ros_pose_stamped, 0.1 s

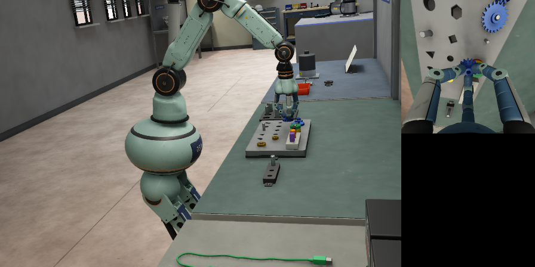R 455 3 86, -1 -1 -100, 96 -28 -1, 13, tips 0 -14 146, 13 8 146, -12 7 146. Base. Camera 627 -1763 572, -28 92 -29, 96 26 -11
pose: {position: {x: 0.4551, y: 0.0032, z: 0.0855}, orientation: {x: 0.800, y: 0.600, z: -0.006, w: 0.000}}
gripper: {position: 0.0127}
thumb: {thumb_x: 0.0000, thumb_y: -0.0136, thumb_z: 0.1460}
index: {index_x: 0.0130, index_y: 0.0077, index_z: 0.1461}
middle: {middle_x: -0.0125, middle_y: 0.0071, middle_z: 0.1459}
base: {forward: 0.0000, left: 0.0000, turn_left: 0.000}

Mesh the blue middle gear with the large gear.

pose: {position: {x: 0.4758, y: 0.0414, z: 0.0855}, orientation: {x: 0.798, y: 0.603, z: -0.003, w: -0.002}}
gripper: {position: 0.0000}
thumb: {thumb_x: 0.0000, thumb_y: -0.0038, thumb_z: 0.1411}
index: {index_x: 0.0000, index_y: -0.0002, index_z: 0.1390}
middle: {middle_x: 0.0002, middle_y: 0.0002, middle_z: 0.1391}
base: {forward: 0.0000, left: -0.0001, turn_left: 0.000}
